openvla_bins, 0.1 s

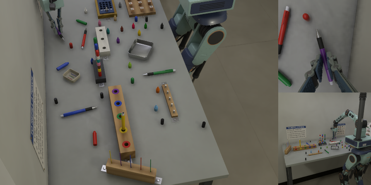R -393 -305 1716, 3 73 69, -86 37 -35, 12. Base. Camera 1921, 0 -65 -76

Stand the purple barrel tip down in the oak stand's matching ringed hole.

130 119 113 128 116 129 0 128 128 128
